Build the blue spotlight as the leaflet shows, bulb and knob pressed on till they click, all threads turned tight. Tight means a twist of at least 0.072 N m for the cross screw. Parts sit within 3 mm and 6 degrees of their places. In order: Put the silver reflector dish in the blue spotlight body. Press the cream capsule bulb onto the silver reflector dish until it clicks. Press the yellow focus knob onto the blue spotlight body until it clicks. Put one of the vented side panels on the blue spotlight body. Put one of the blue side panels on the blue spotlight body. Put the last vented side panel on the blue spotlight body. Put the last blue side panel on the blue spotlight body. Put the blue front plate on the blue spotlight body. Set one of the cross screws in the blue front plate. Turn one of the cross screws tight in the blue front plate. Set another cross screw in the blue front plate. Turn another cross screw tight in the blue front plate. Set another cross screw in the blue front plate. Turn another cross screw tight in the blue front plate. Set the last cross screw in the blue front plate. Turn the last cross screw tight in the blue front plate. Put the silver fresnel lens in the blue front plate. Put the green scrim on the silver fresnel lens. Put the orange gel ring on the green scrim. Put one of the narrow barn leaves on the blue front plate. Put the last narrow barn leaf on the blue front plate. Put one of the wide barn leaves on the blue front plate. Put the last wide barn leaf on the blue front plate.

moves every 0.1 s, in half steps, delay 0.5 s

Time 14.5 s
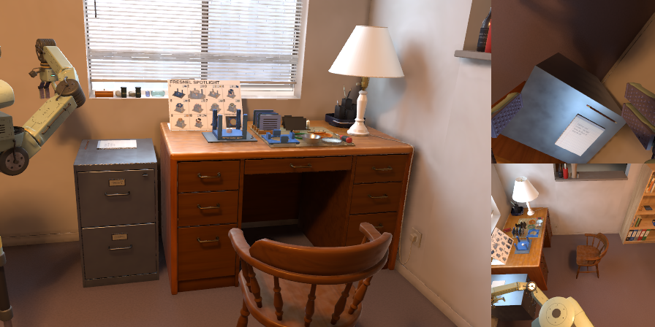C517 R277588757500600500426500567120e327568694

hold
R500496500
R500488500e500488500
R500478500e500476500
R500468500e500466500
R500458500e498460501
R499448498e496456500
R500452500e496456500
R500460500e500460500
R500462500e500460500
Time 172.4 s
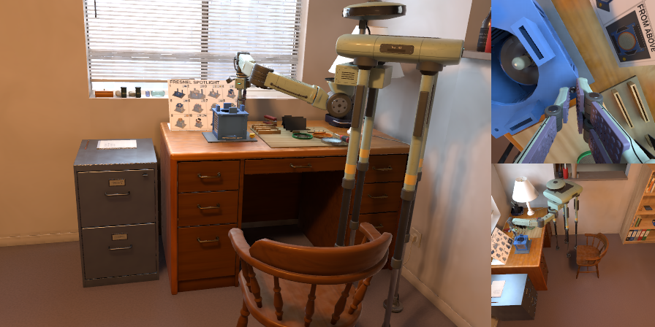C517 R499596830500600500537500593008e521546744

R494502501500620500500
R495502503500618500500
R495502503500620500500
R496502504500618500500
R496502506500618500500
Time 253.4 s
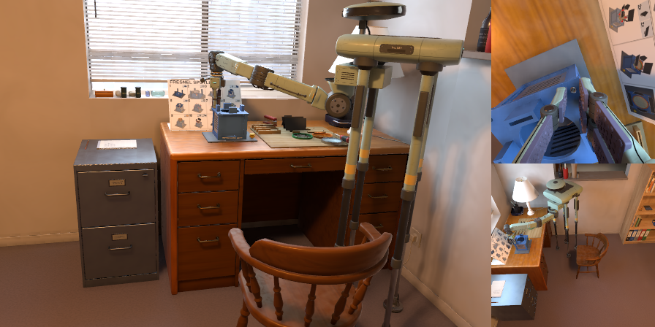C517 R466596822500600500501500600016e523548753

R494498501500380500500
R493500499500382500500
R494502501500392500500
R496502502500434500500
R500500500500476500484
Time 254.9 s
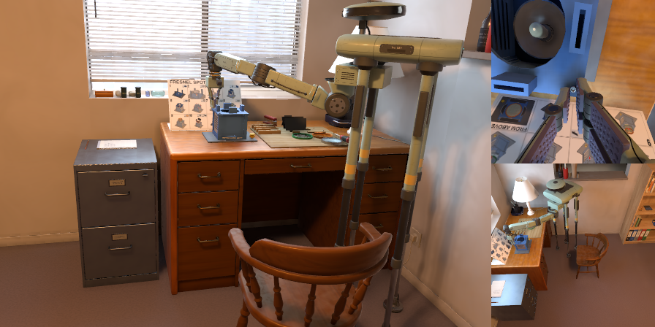C517 R464596823500600500408500461008e524547758

R505500497500618500500
R504500496500618500500
R504500496502618499500
R502500495502616499500
R502500495500618500500
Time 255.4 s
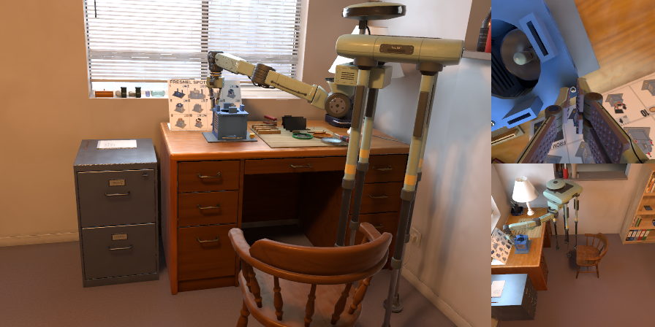C517 R465596824500600500401500517008e524547757

R499500494500620500500
R497500495500616500500
R497500495500616500500
R496502496500616500500
R494502496500620500500
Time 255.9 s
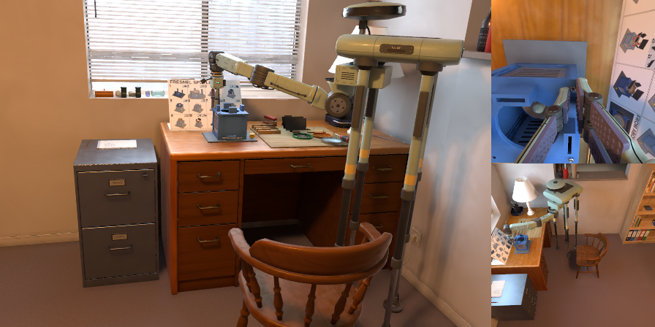C517 R466596822500600500484500599008e523548753

R493502499500618500500
R493502499500618500500
R494502501500618500500
R492502502500616500500
R493502504500618500500
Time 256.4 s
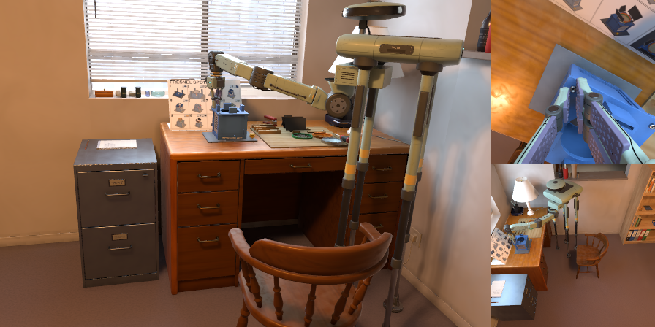C517 R466596821500600500573500568008e522549752

R494502505500616500500
R496502506500618500500
R496502506502618499500
R497502508502616499500
R499502507500616500500
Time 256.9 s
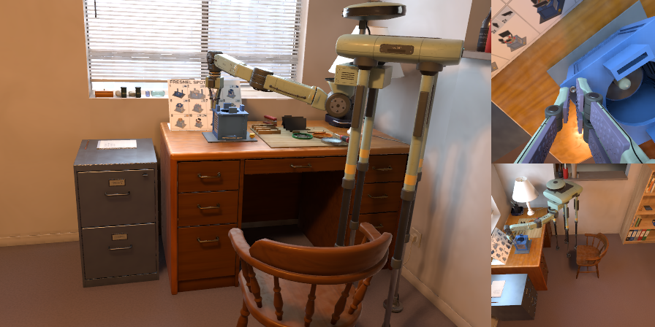C517 R464596820500600500593500464008e522551754

R501502506501618502500
R503502505501608502500
R502502504500568500500
R501502502499524498500
hold
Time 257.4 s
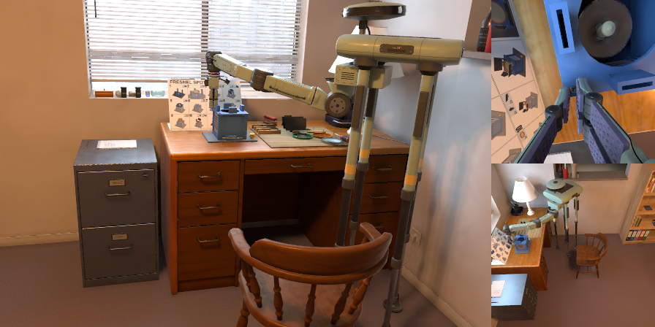C517 R463596822501600500497500400008e523552757

hold
R500502500500500500510
R500502500500500500508
hold
hold
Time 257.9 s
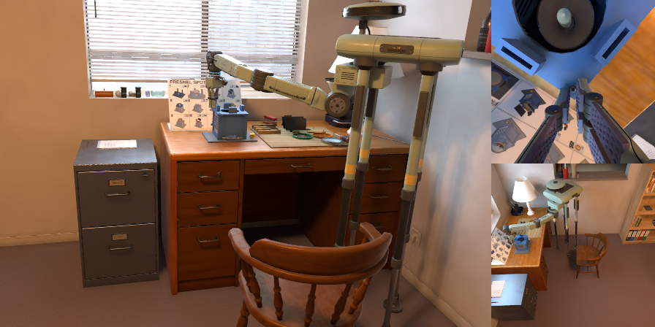C517 R463596823500600500438500421008e523552758

R500500500500492500500
R499498498500450500500
R498498496501406502500
R497498495501384502500
R498500492500384500500
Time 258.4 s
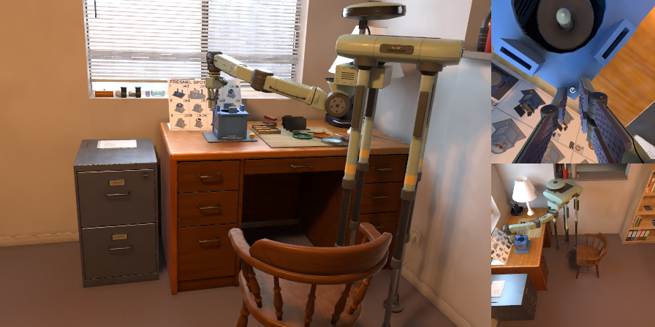C517 R463596823500600500438500421016e523552758

R500500491500382500500
R501500493500382500500
R504500496502382499500
R505500497502382499500
R505498497500384500500
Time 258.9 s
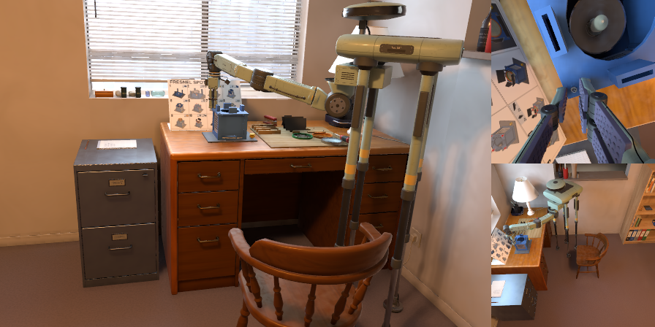C517 R463596822500600500492500400016e523552756

R506498499500382500500
R506500499500382500500
R506500499500382500500
R505500502500384500500
R506500504500380500500
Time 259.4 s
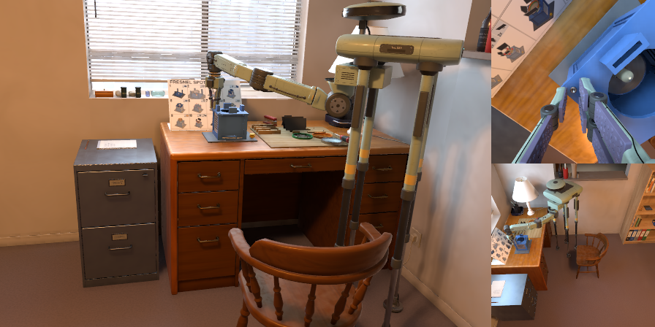C517 R464596821500600500591500458016e522551754

R505500506500380500500
R503500505500382500500
R501500506500384500500
R501500506500384500500
R499500507500382500500
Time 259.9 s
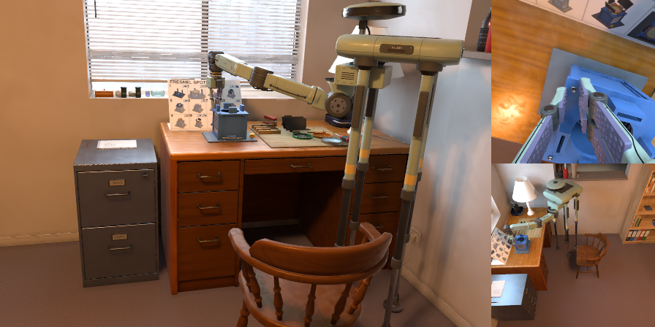C517 R465596821500600500577500563016e522550752

R498500505500382500500
R498500505500384500500
R496500504500382500500
R493500504500384500500
R495500503500382500500
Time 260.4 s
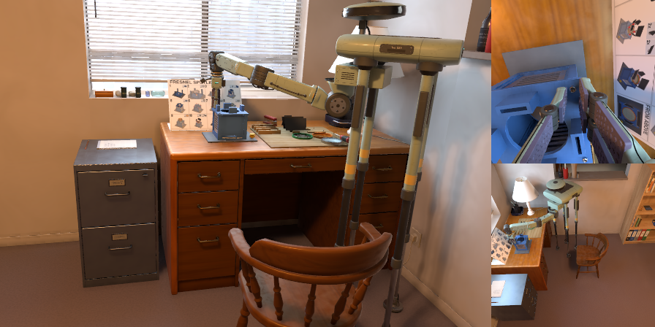C517 R466596822500600500478500597016e523548753

R494502501500384500500
R493502499500392500500
R496500500500430500500
R500500500500478500484
hold
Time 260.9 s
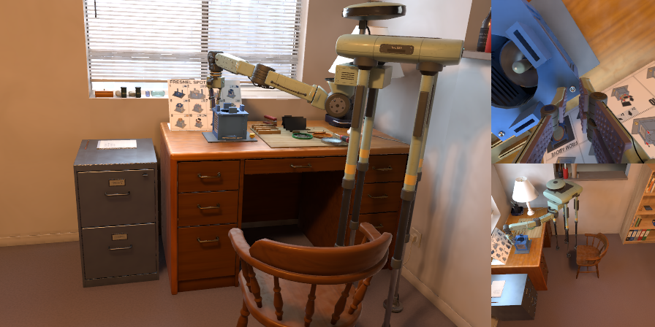C517 R465596824500600500403500523016e524547757

hold
hold
hold
hold
R500498500501508502500
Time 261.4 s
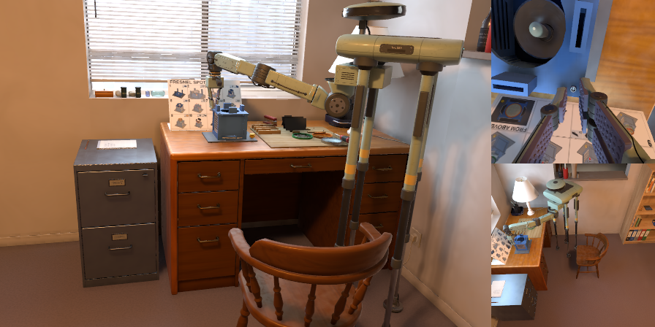C517 R464596824500600500408500460015e524547758

R503498501500550500500
R505498502500592500500
R506498499500612500500
R506498499500616500500
R505498497500616500500
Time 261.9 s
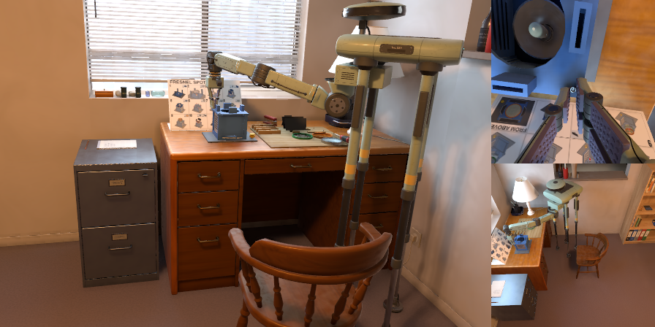C517 R464596823500600500408500462008e524547758

R504498496500616500500
R504498494500618500500
R502498495500618500500
R499498494500616500500
R499498494500616500500
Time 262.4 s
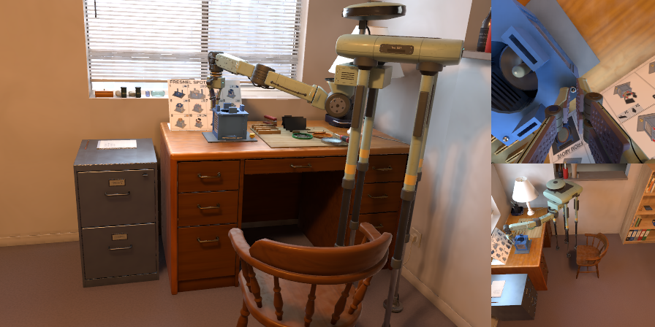C517 R465596823500600500413500549008e524547756

R497498495500616500500
R496498496500620500500
R496498496500618500500
R494498496500616500500
R493498499500616500500
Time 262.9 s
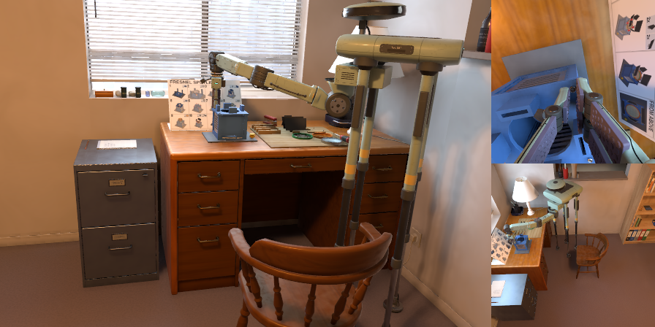C517 R466596822500600500505500600008e523548753

R493498499502616499500
R494498501502616499500
R493498504501618502500
R493498504501618502500
R494498505500620500500
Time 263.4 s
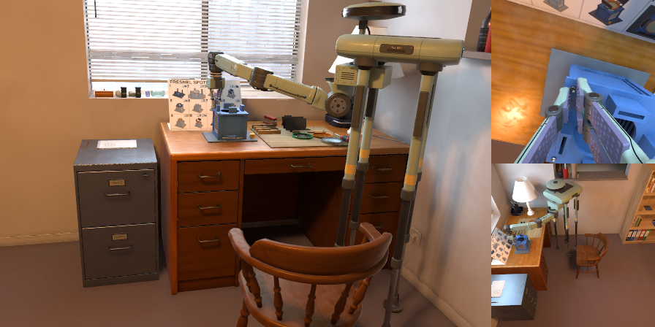C517 R465596820500600499592500539008e522550752

R496498506500616500500
R496498506500618500500
R499498507502620499500
R499498507502618499500
R502498508500616500500
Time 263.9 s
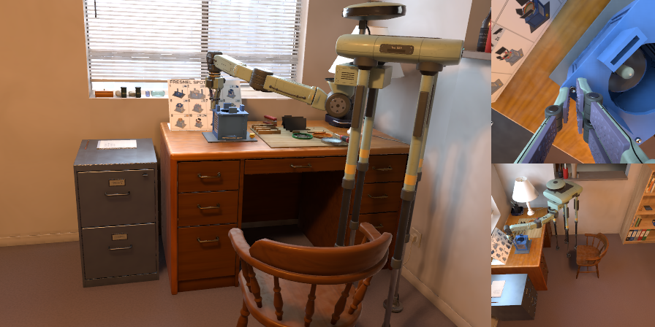C517 R463596821500600500576500435008e522551754

R503498505501608502500
R502498504500568500500
R501498502500522500500
hold
hold
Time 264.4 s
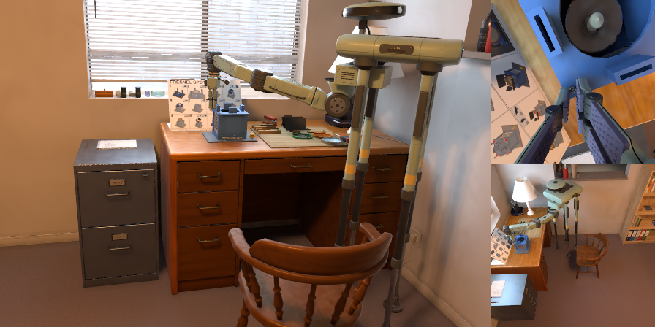C517 R463596822500600500486500401008e523552757

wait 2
R500498500500500500510
R500498500502500499508
hold
R500502500500500500500
R499500498500474500500
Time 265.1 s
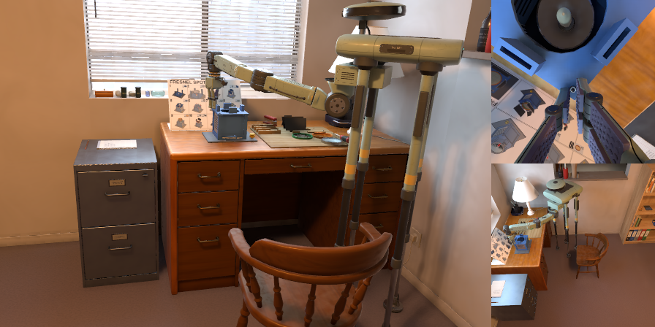C517 R463596823500600500439500421008e523552757

R498498496500428500500
R496498493500398500500
R498500492500386500500
R501500493500386500500
R502500495500384500500
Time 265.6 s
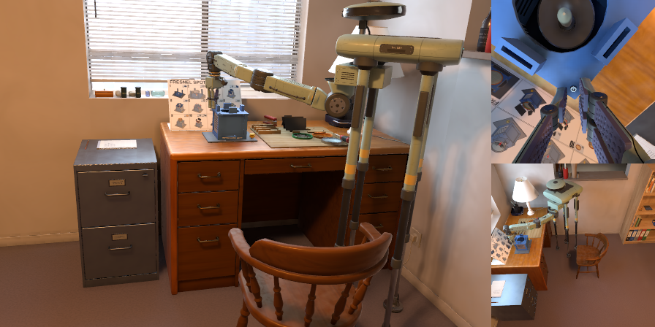C517 R463596823500600500441500419016e523552757

R503500496500388500500
R504500496500386500500
R504500496500386500500
R505500497500386500500
R506500499502384499500
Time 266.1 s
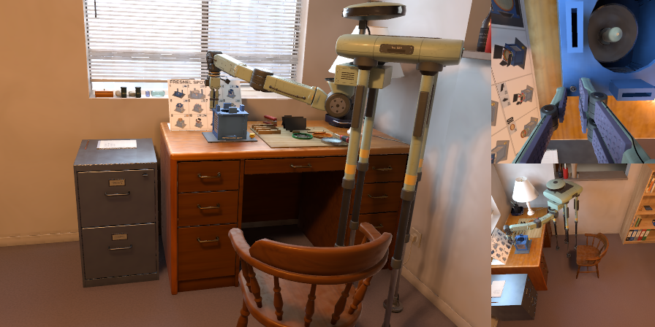C517 R463596821500600500533500406016e522552755

R506500499502384499500
R506500499500388500500
R505500502500386500500
R504500504500384500500
R505500506500386500500
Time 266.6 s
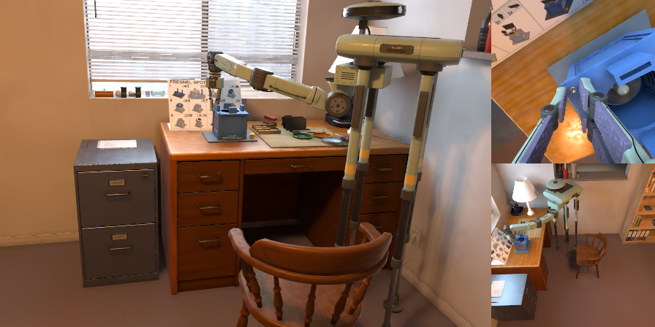C517 R464596821500600500599500486016e522551753

R504500507500386500500
R501500506500388500500
R501500506500384500500
R501500506500386500500
R497500504500410500500
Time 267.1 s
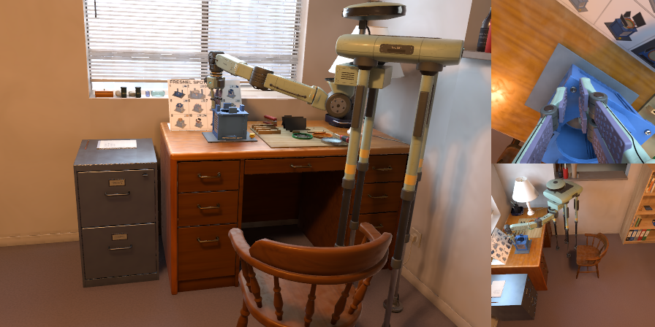C517 R466596821500600500559500581016e522549752

R498500501500456500500
R500502500500490500484
hold
R500500500
hold
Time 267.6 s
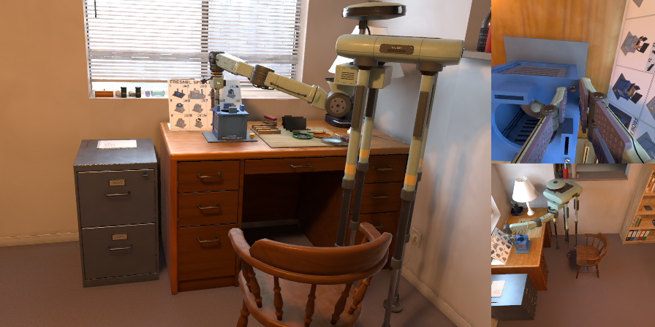C517 R466596823500600500458500591016e523548754

hold
hold
R500500500502526499500
R501500497502572499500
R502500495500604500500
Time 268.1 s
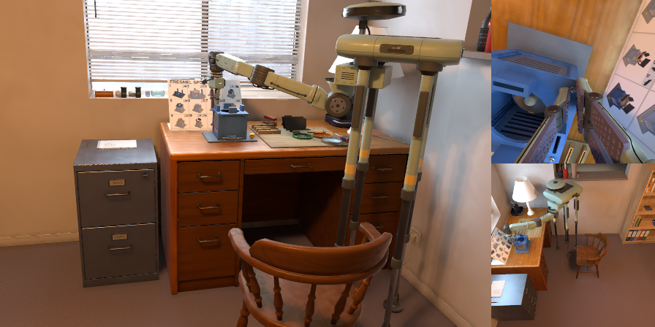C517 R466596823500600500449500586008e523548754

R500500496500614500500
R499500494500614500500
R497500495500616500500
R496500496500616500500
R496498496500616500500
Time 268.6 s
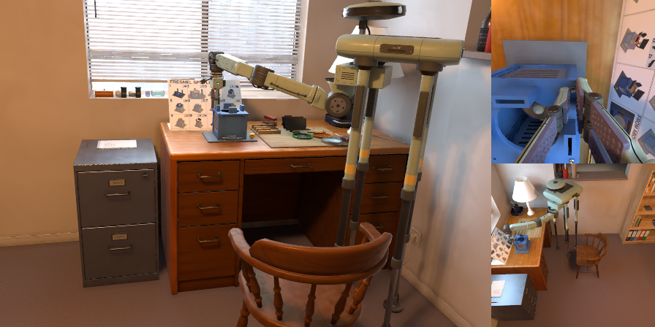C517 R466596822500600500483500598008e523548753

R495498498500612500500
R493498499500616500500
R493498499500616500500
R494498501500614500500
R495498503500616500500
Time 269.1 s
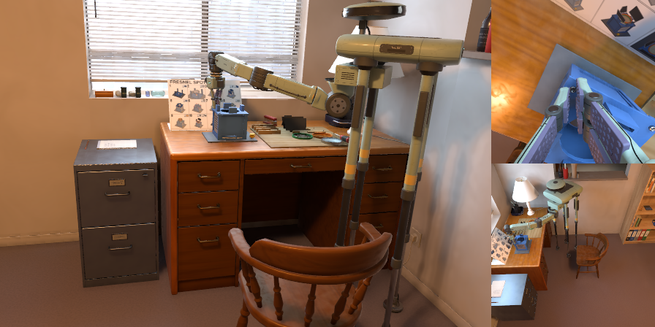C517 R465596821500600500579500561008e522550752

R493498504500616500500
R496498504500602500500
R496498504501586502500
R497498504501562502500
R499500503502544499500
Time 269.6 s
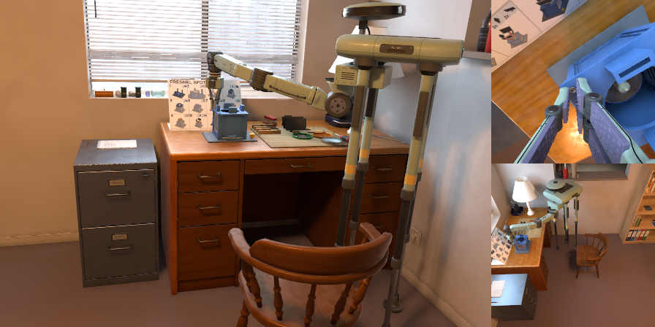C517 R464596820500600500595500469008e522551753

R499500503500526500500
R501500502500518500500
R501500502500512500500
hold
hold
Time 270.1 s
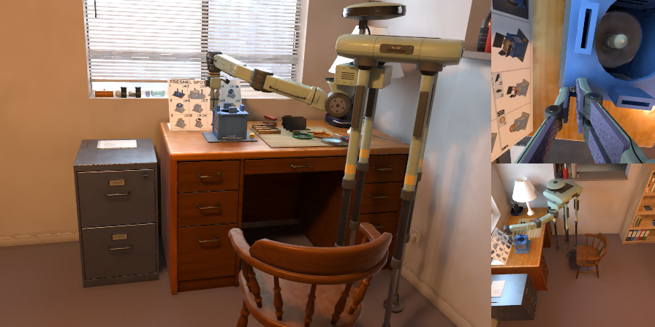C517 R463596821500600500534500406008e522552755

R500500500500500500511
hold
hold
hold
hold
